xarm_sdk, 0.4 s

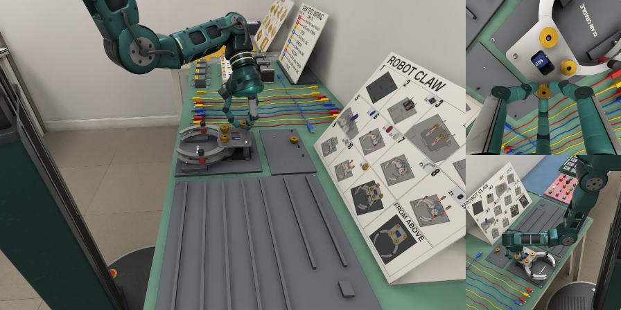R 409 -23 69, 0 0 -100, 14 99 0, 22, tips 0 -19 151, 18 10 152, -17 10 151. Base. Camera 17 -581 446, 43 69 -58, 84 -54 -2
arm.set_servo_cartesian([408.8, -22.5, 69.2, -179.9, 0.2, 171.9])
arm.set_gripper_position(129)
arm.move_thumb(0.0, -19.1, 151.1)
arm.move_index(17.5, 10.1, 152.1)
arm.move_middle(-16.7, 9.6, 151.5)
base.move(0.0, 0.0, 0.0)

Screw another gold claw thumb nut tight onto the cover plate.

arm.set_servo_cartesian([407.9, -22.7, 69.7, -180.1, 0.2, 224.3])
arm.set_gripper_position(147)
arm.move_thumb(0.0, -21.7, 151.7)
arm.move_index(17.2, 9.9, 151.0)
arm.move_middle(-19.0, 10.6, 152.1)
base.move(0.1, 0.0, 0.0)
